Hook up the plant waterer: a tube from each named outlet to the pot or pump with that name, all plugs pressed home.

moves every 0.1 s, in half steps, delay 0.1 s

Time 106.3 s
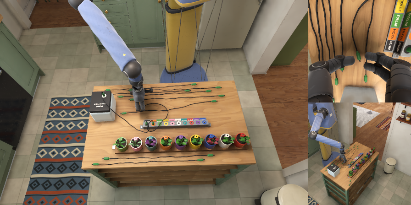C560 R467784413500600500504500400023t500476659i515522660m485522660e407645487

R499522506500478500500
R499526506500474500500
R497526504500474500500
R495526505498474500500
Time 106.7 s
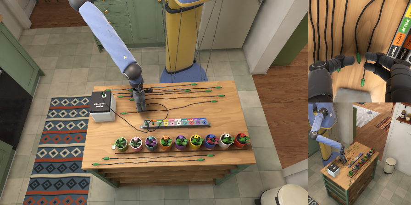C560 R466790413500600501522501402023t500476659i515522660m485522660e408647485

R497524506498476500500
R499524506500486500500
R502522502
R502514502
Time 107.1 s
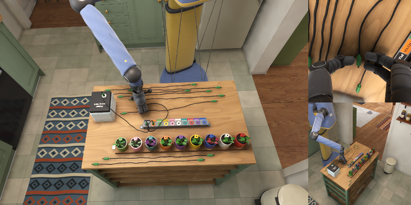C560 R465796414500600501533501406023t500476659i515522660m485522660e409649484

R502506502e507498491
Re505500495
hold
Rm500501500
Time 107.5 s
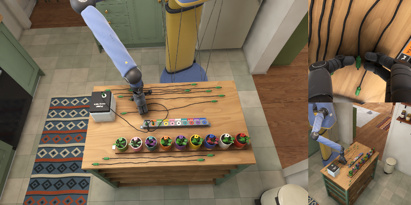C560 R466797414500600500533500406023t500476659i515522660m485522660e410649483

Rt500504500i500496500m500496500
Rt500505500i500495500m500495500
hold
Rt500504500i500495500m500495500
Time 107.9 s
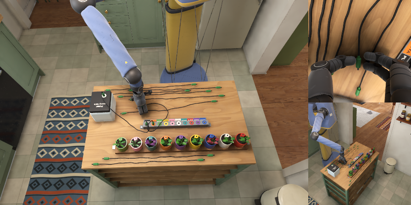C560 R466797414500600500533500406015t500481659i515518660m485519660e410649484

Rt500503500i500495500m500495500
Rt500503500i500495500m500495500
Rt500503500i500495500m500495500
Rt500498500i500495500m500495500
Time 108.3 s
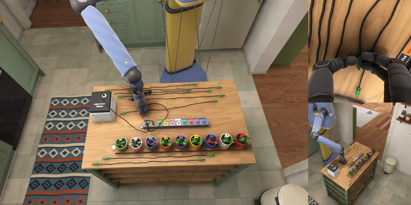C560 R466797414500600500533500406007t500484659i515513660m485514660e410649484

Ri500495500m500501500
Ri500495500m500501500
Ri500495500
Rt500502500i500500499m500500501
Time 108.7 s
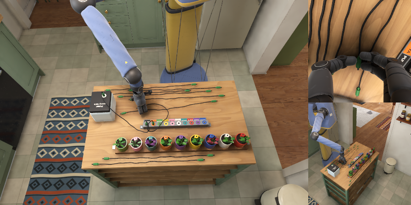C560 R465797414500600501533500406007t500481659i515508660m485514660e410649484

Rt500505498i500499498m500497499
R502500502i500499499
R502502502
hold
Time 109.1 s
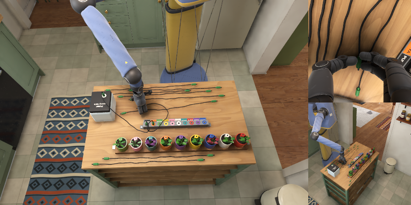C560 R466797414500600500533500406005t500483658i515508660m485513659e410649483

R499502504
Ri500498499
hold
R499498504
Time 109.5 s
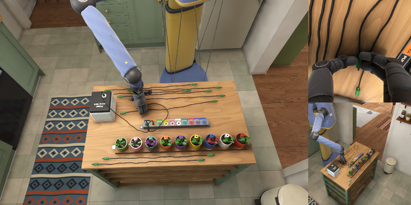C560 R466797414500600500533500406005t500483658i515508659m485513659e410649483

R499478506496500499500
R501454504492500497500
R505426495487506492500
R510406483482510487500t500504499i500497499m500497499
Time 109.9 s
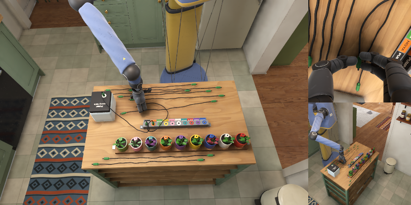C560 R466789413503600494531494405005t500483658i515508660m485513660e404646490

R519400468478514483500
R527400451475520478500t500505497i500496498m500496498
R530402444473520478500t500506497i500495497m500495498
R530404442473518478500
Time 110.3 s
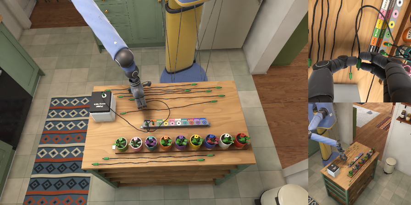C560 R472765401516595473514470406004t500484658i515508660m485513660e396642503

R531402440473518478500t500506497i500494497m500494498
R532402442473516476500
R532404444471516476500t500507497i500493497m500493497
R532404444471516478500t500508496i500493496
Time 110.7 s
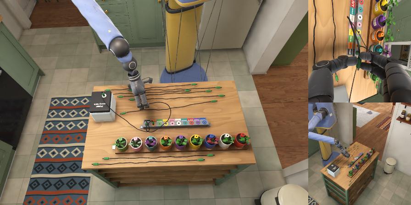C560 R478746389526585454498453412004t500484658i515508660m485513660e392640511

R530404442473516478500
R534406442473514476500t500509495i500492495m500492496
R535406440473514474500
R532406442473516474500t500510495i500491495
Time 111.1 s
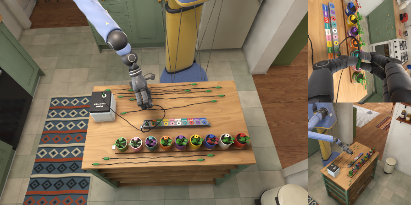C560 R485725375533570436479439423003t500484658i515508661m485512660e391640514

R532404442473516474500
R534404442472514472500t500511494i500490494m500491495
R536408443472514470500
R537410441472518468500t500512493i500489494m500490495
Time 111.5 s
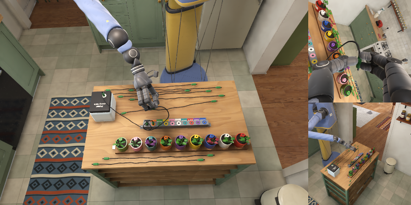C560 R492704361537548421457433439003t500484659i515508661m485512660e391640512

R539414437471520464500
R542426435470522457500
R542472443473524450500t500514492i500488493m500489494
R538528459479528447500e546520420
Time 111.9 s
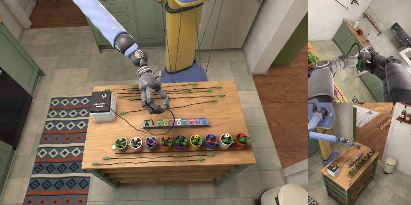C560 R502691346533518407426444463003t500484659i515508661m485512660e397643502

R525578481487526452500e552526418
R516608498493526452500t500515491i500487492m500488493e559536413
R510624514497522461500
R505622521500518470500
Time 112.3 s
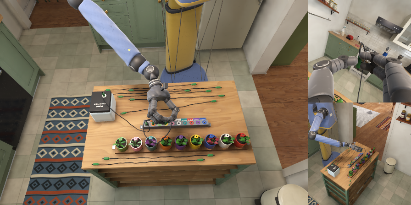C560 R504710344521507403408468477003t500485659i515508661m485512660e407649487

R505620523500518474500t500516490i500486491m500486493
R503618523500516474500e556568447
R503620523499516476500t500517489i500485490m500486492e560570450
R503616523499516478500e561576456
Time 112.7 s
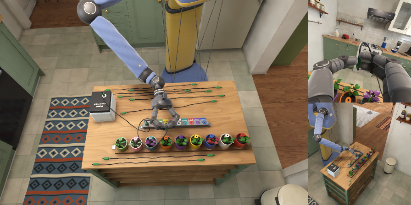C560 R504736348511505401402487488003t500485659i515508661m485512660e418663477

R503606521499514480500t500518488i500484490m500485491e560578464
R502588514496514485500e557576472
R501560508493510491500e547562478
R503540507495508495500t500520487i500483489m500484490e536546485
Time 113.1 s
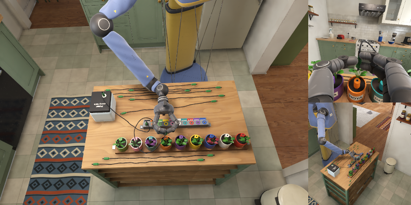C560 R503756351503501400400499497003t500485659i515508661m485512660e429678471

R503518505e521524491
hold
Rt500521486i500482488m500483490
hold
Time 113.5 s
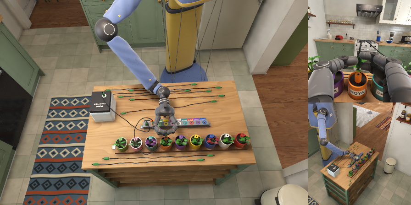C560 R504759351501500400400500499003t500485659i515508661m485512660e431681470

Ri500481487m500482489
R502502500498500502500t500522485m500481489
R500506500496500501500
R500508502496500501500
R502506502495500503500t500523484i500479487m500480488
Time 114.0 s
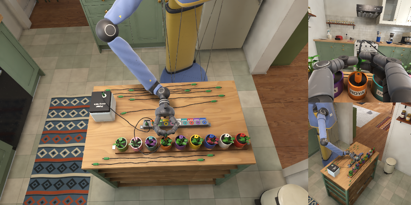C560 R503760350501499400400499499002t500485659i515508661m485512661e433683469

R502506500
R502508502498500502500t500524483i500479486m500479487e505520505
R502508502e503522508
R501508504e503518507
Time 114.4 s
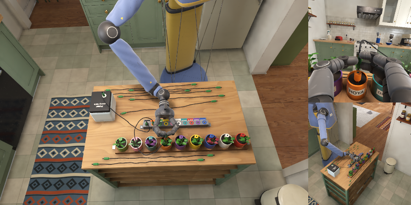C560 R503763350501497400400497499002t500485659i515508662m485512661e434687470

R499506504e503514505
R502506502e501510504
R502502502
hold
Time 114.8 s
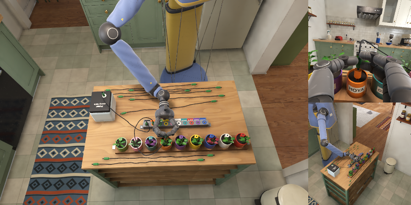C560 R503764350501497400400498499002t500485659i515508662m485512661e434688471

hold
R502512502
R502524502
R501526504
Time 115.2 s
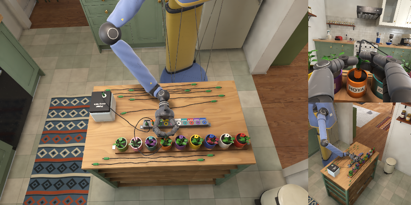C560 R503765350501496400400498499002t500485659i515508662m485512661e435689471

R501526504
R502520502
hold
R502510502
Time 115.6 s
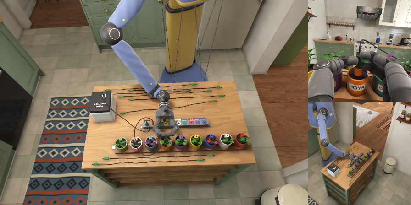C560 R503766350501496400400498499002t500485659i515508662m485512661e436691471

R502500502
R502498502
hold
hold
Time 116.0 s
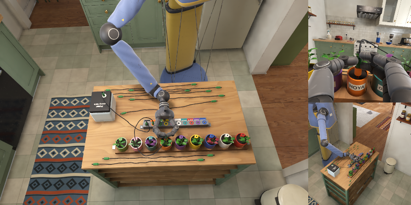C560 R503766350501497400400498499002t500485659i515508662m485512661e435690471

R501494504
hold
hold
R501494504
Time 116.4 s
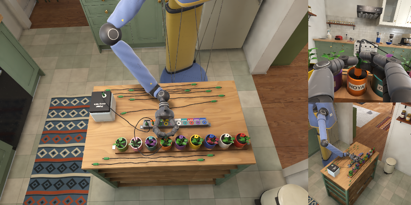C560 R503766350501497400400497499002t500485659i515508662m485512661e435690471

Ri500478485
R502496502t500519487i500484489m500484490
R502498502t500506495i500499495m500497495
R502500502t500494500i500511498m500508499
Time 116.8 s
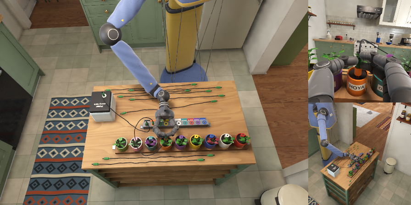C560 R503766350501497400400497499003t500485659i515508661m485512661e435690471

R502500502t500491501i500514499m500510500
Rt500489502i500515500m500510501
Rt500493500i500507500m500506500
Rt500498499i500502500m500502500
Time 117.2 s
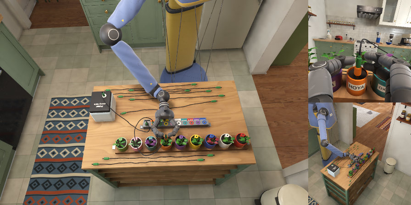C560 R503766350501497400400497499025t500475659i515523660m485522660e435690471

Rt500501499
hold
hold
R501496504
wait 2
R500492526504496503500
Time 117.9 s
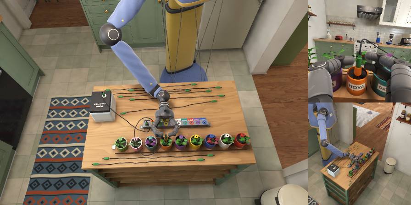C560 R503766350501497400400497499024t500476658i515522660m485523660e435690471

R498486554510492503500
R499474579513488510500e439448530
R505464592513482520500e432434535
R522466586511474540500
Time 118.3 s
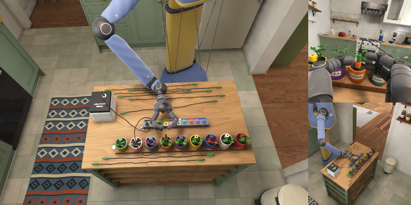C560 R504762365509506401401489490024t500476658i515522660m485523660e423680478

R538472576508466558500
R548480561505460565500
R549488551501458567500
R554494546499458566500e471450520
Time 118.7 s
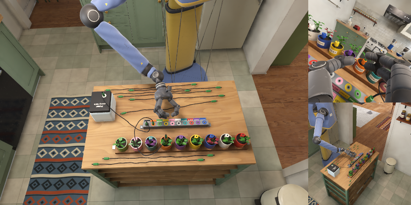C560 R513759379529519406422448466023t500476658i515522660m485523660e412667485

R556498544497456564500e478452513
R557500542493454562500e482460512
R559504541491452561500e486470510
R561504539489450561500e491470505
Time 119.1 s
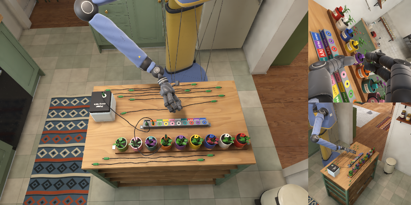C560 R526760388546532417469418451023t500476658i515522660m485523660e409659487

R559506539488450559500e496474499
R561508537486448557500e501478494
R564510535486446555500e508478485
R562510533485444552500e516476476
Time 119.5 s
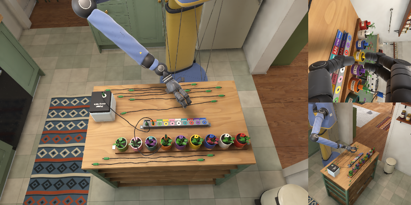C560 R539763396557546432523411460023t500476658i515522660m485523660e409655485

R562512533483442552500
R560512533483442548500
R560512533483442548500
R558514530483442546500
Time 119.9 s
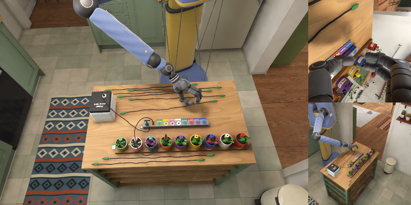C560 R552767403563560450565425491023t500476658i515522660m485523660e415651478

R558514530484440544500e543486452
R554514530484438542500e552490449
R555514528482438542500e563484440
R553516526484438540500e574472432
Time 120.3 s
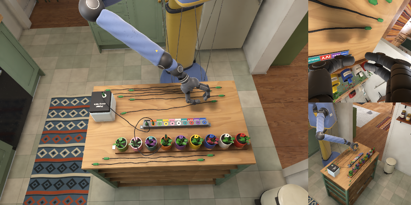C560 R564771410559574469580451536023t500476658i515522660m485523660e426648466

R551516527486436540500
R547516527486436538500
R545518525486436538500e592492438
R543518524488436539500
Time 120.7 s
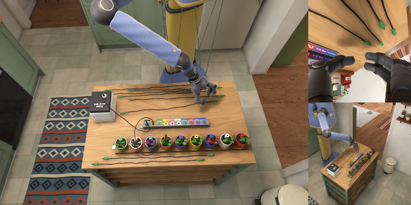C560 R574776415546587486562479575023t500476658i515522660m485523660e445643452

R541520524490436539500
R540522520490436539500
R536526519492436541500
R530530516496446540500
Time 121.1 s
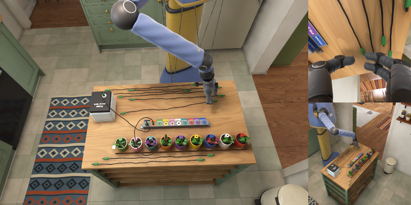C560 R581782420523597497521498598023t500476658i515522660m485523660e473637438

R523532511499458536500
R513532508500472530500
R505528505501486522500
R503516505500494512500
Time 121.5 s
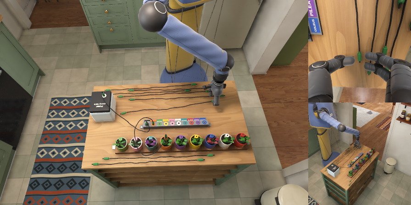C560 R584789421502600500498500600023t500476658i515522660m485523660e497636432

Re485562504
Re471560504
hold
R502500502
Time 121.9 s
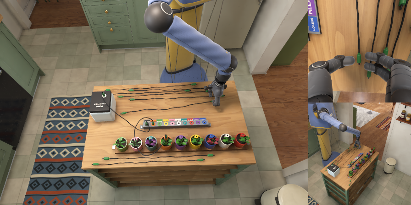C560 R584790421500600500498500600023t500476658i515522660m485523660e499637432

R502512502500492500500
R502522502500486500500
R500526502e473572506
R499522504500498500500
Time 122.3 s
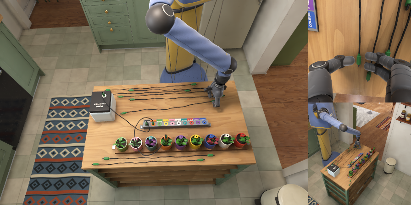C560 R584795421500600500492500600023t500476658i515522660m485523660e498644432

R495518503
R504506503
hold
hold
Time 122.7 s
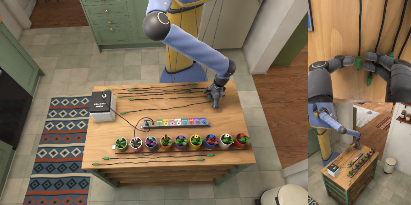C560 R584797421500600500491500600023t500476658i515522660m485523660e497647433

hold
Rt500505500i500495500m500495500
hold
Rm500495500
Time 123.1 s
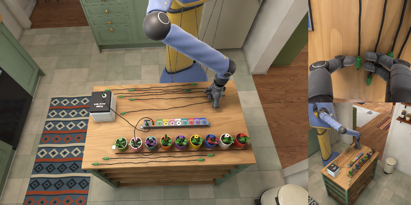C560 R584797421500600500491500600016t500480658i515518660m485519660e497647433

Rt500503500i500495500m500495500
Rt500503500i500495500m500495500
Rt500503500m500495500
Rt500504500i500495500m500495500
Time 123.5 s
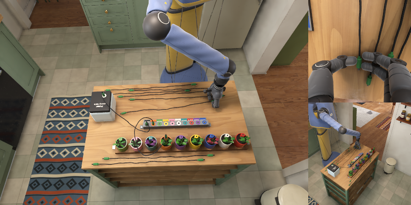C560 R584797421500600500491500600009t500483659i515514660m485514660e497647433

R500498502t500499500i500495500m500499500
Ri500495500m500501500
Ri500495500
Ri500495500
